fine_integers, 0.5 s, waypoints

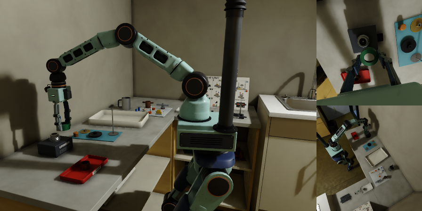R 651 -7 143, -2 0 -100, -9 -100 0, 56. Camera 81 944 494, 11 -96 -24, -99 -12 1
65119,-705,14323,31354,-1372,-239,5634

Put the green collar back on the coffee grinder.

70204,346,13018,31380,994,-106,4168
